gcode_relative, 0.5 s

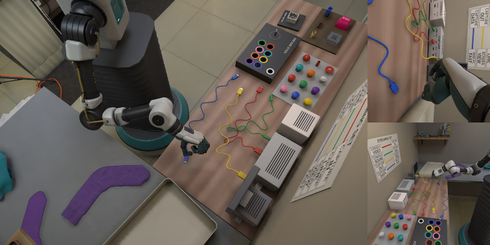R 469 -443 84, 23 -62 -75, 95 32 2, 14, tips 17 26 106, 18 67 108, 7 44 74, -10 40 66, -22 39 60. Base. Camera 565 -708 1012, -17 39 -91, 97 22 -9

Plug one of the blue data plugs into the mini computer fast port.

G91 G1 X-42.1 Y11.5 Z-35.6 A1.4 B0.7 C-11.7 S14.3
